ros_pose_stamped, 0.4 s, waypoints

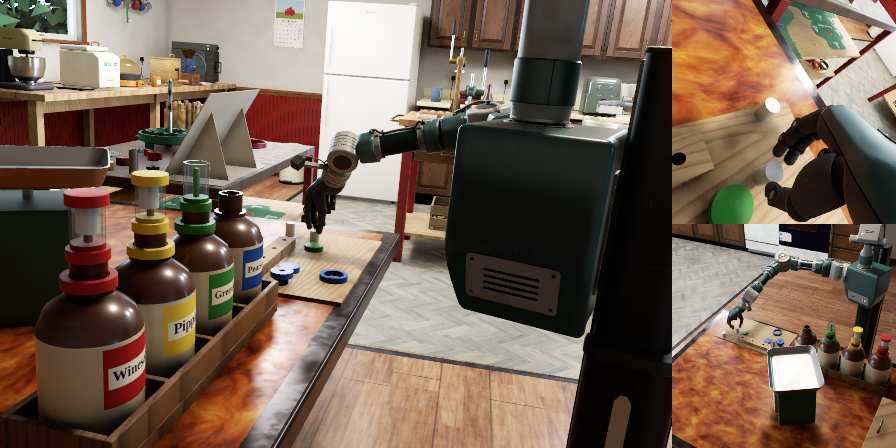R 631 -465 815, -1 0 -100, 80 -60 -1, 26, tips 15 28 124, 24 69 125, 6 68 125, -10 40 65, -21 39 59. Base. Camera -111 764 1202, 47 -84 -25, -86 -50 7
pose: {position: {x: 0.6315, y: -0.4655, z: 0.8148}, orientation: {x: -0.896, y: -0.445, z: 0.004, w: 0.003}}
gripper: {position: 0.0258}
thumb: {thumb_x: 0.0152, thumb_y: 0.0276, thumb_z: 0.1240}
index: {index_x: 0.0236, index_y: 0.0687, index_z: 0.1251}
middle: {middle_x: 0.0062, middle_y: 0.0681, middle_z: 0.1251}
ring: {ring_x: -0.0101, ring_y: 0.0401, ring_z: 0.0650}
little: {little_x: -0.0210, little_y: 0.0390, little_z: 0.0591}
base: {forward: 0.0000, left: 0.0000, turn_left: 0.000}

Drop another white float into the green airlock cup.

pose: {position: {x: 0.6314, y: -0.4656, z: 0.8057}, orientation: {x: -0.895, y: -0.445, z: 0.004, w: 0.002}}
gripper: {position: 0.0283}
thumb: {thumb_x: 0.0151, thumb_y: 0.0254, thumb_z: 0.1239}
index: {index_x: 0.0235, index_y: 0.0678, index_z: 0.1250}
middle: {middle_x: 0.0062, middle_y: 0.0688, middle_z: 0.1251}
ring: {ring_x: -0.0101, ring_y: 0.0401, ring_z: 0.0663}
little: {little_x: -0.0205, little_y: 0.0390, little_z: 0.0593}
base: {forward: -0.0001, left: 0.0000, turn_left: 0.000}
